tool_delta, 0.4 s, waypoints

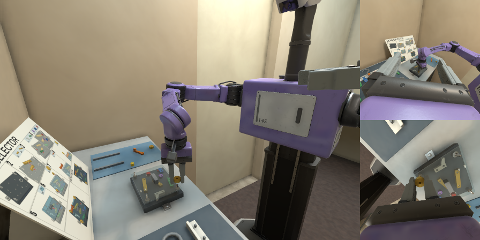R -17 360 483, 0 100 1, -100 0 -9, 24. L 231 27 309, -89 9 45, 45 3 89, 94. Base. Camera 429, -1 31 95, 100 2 0

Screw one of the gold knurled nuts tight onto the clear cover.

R500500505500500500477 L500500500 B500500500
